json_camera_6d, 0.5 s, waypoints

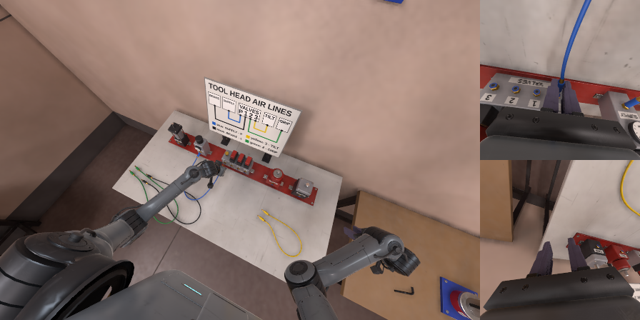R 498 316 716, -5 0 100, -99 11 -5, 32. L -111 51 946, 16 4 99, -91 -39 16, 12. Base. Camera 949, 0 -40 -91
{"right": {"position": [0.498, 0.316, 0.716], "rotation": [0.111, 0.994, 0.007, -0.993, 0.111, -0.050], "gripper": 0.032}, "left": {"position": [-0.111, 0.051, 0.946], "rotation": [-0.389, 0.921, 0.031, -0.907, -0.388, 0.163], "gripper": 0.012}, "base": [0.000, 0.000, 0.000]}

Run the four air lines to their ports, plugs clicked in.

{"right": {"position": [0.498, 0.316, 0.716], "rotation": [0.111, 0.994, 0.007, -0.993, 0.111, -0.050], "gripper": 0.032}, "left": {"position": [-0.103, 0.035, 0.952], "rotation": [-0.385, 0.922, 0.040, -0.907, -0.386, 0.167], "gripper": 0.000}, "base": [0.000, 0.000, 0.000]}
